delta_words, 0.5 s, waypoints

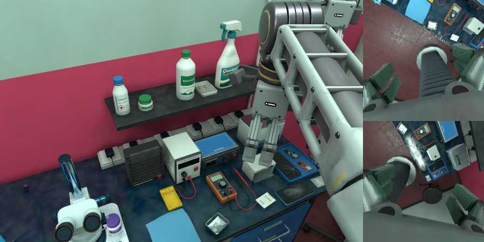R 373 309 671, -1 100 0, 34 0 94, 112. L 162 371 402, 0 100 0, 34 0 94, 112. Camera 882, 0 62 78, 100 -1 0

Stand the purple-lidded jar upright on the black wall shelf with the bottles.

R left 20 down 49 away 20 tipaway 3 ccw 1 tipleft 10 open 1 L right 13 near 40 tipaway 0
